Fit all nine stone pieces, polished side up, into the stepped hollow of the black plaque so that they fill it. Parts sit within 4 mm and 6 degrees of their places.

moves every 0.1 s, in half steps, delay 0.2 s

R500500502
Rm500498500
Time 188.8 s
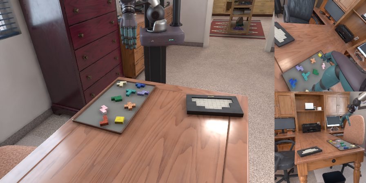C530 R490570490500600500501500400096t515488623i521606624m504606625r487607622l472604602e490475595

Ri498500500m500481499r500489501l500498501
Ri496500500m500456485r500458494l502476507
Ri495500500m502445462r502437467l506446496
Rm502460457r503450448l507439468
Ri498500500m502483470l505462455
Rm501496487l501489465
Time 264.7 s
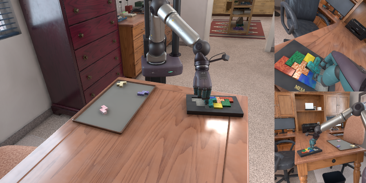C530 R569628443507600498481499402006t516530624i516557626m507545563r490543556l478542551e526538540

hold
R498484502
R496468504
R496460504
R496464504500502500500
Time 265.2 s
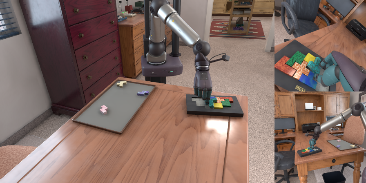C530 R570626443507600498482499402006t516530624i516557626m507545563r490543556l478542551e526538541

R498474502
hold
hold
R498496502
hold
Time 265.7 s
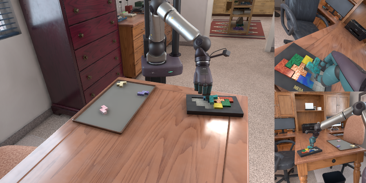C530 R569622443506600498481499402006t516530624i516557626m507545563r490543556l478542551e526537542

hold
R500500502501496512500
R502502502502494526500
R506506502503492536500
R506508502503494538500
R504504502502496528500
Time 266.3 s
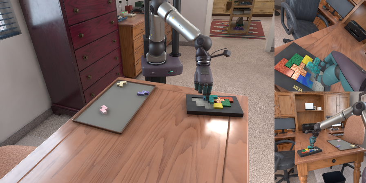C530 R569622443499600499483498401006t516530624i516557626m507545563r490543556l478542551e528537541

hold
hold
hold
hold
Rt499510497i501489496
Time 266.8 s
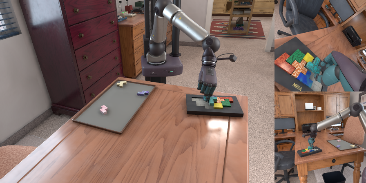C530 R570623443484599499486497401006t516530624i516557626m507545563r490543556l478542551e532539540

R498500500
R498504500
R498506502
R500508502
R500510502t502510497
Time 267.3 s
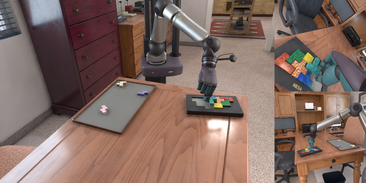C530 R570624443484599499486497401006t515529624i516557626m507545563r490543556l478542551e532539539

R500512502
R498512502e495506492
R498514502
R498514502
R500510502500498500500
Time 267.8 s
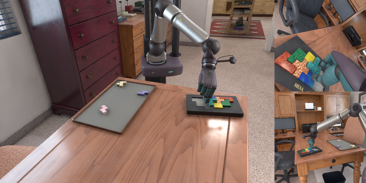C530 R570626443484599499486497401006t516530624i516557626m507545563r490543556l478542551e532540538

R502504500
R502500500
hold
hold
hold
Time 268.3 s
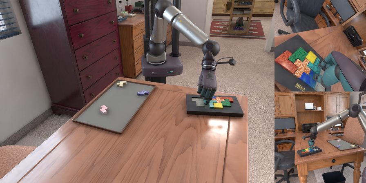C530 R570628443484599499486497401006t516529624i516557626m507545563r490543556l478542551e532540537

R500500502t501507499i501492498
R500502502t500502500i500498500
Rt500499500i500501500
Rt500497499i500503499
Rt500496499i499504499
hold
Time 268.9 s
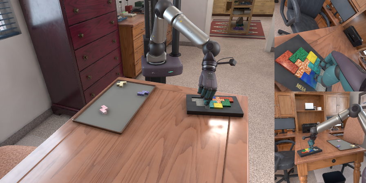C530 R570628443484599499486497401009t515527624i516559626m507545563r490543556l478542551e532540537

Rt500499500i499507500m500500502r500499502l500499501
R498496502t500499501
R498484502l500500501
R498474502t500498501i500501500l500500501
R498468502t500499500m500499501
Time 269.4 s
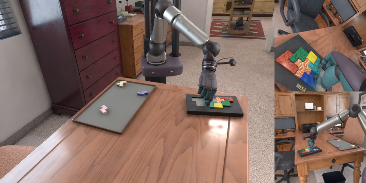C530 R570628443484599499486497401015t515526624i515566626m507545565r490542558l478541552e532540537

R500470502t500503500i500499500m500501503r500500503l501499504
Rm500499506r500500504l500500503
Rr500500504l501499505
R498494502m499501504
Rm499500502r500500502l501499503
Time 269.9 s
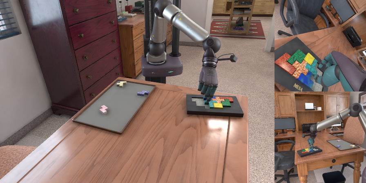C530 R570623443484599499486497401012t515528624i515566626m507543570r490542562l478541556e532539539

Rm500500502r500500502l500499502
Rm500500502
R496498504500498500500t500494500i500506500m500500502r500499501
R485496511500490498500t500484500i500516500m500500502r500499501
R468492522500478498500
R443490534500468496500r500499501
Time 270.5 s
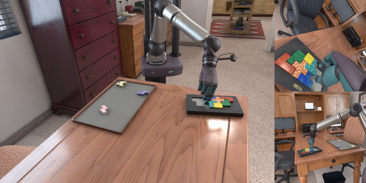C530 R570623443484599499488497401022t515522624i515573626m506544574r490541565l478539559e531539539

R422492546500458496500
R405494557500452496500
R395494566500450496500
R386494572500448494500
R380496575502448494500e397482585
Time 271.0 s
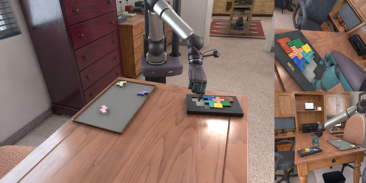C530 R556622451487599496514498401036t515512624i515582626m506544574r490540566l478539559e518532551

R376498575502448494500e394492580
R376498575502448496500e394502578
R376498577502448496500e382514577
R374496579502448496500e366532576
R372496581502446494500e356550577
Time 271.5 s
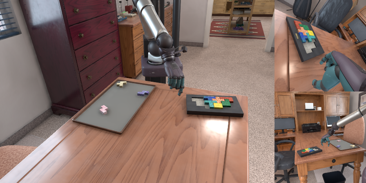C530 R533622465492599495546499411036t515512624i515582626m506544574r490540566l478539559e499530566

R370494580502446494500e354564579
R368496580502444494500
R368498580502446496500
R368500580504446496500
R370502580506446498500
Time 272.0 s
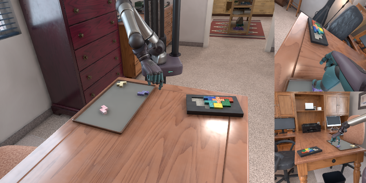C530 R509622479496600494573499432036t515512624i515582626m506544574r490540566l478539559e472541580

R374504579506446498500
R376506577506446498500
R380508573506446498500
R386510570508446499500
R397512564508448501500
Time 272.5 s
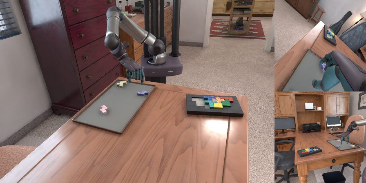C530 R485622493500600495592499461036t515512624i515582626m506544574r490540566l478539559e458555589

R410514555508450501500
R428518545506458500500
R447520532506464500500
R468516522
R485510511504486502500
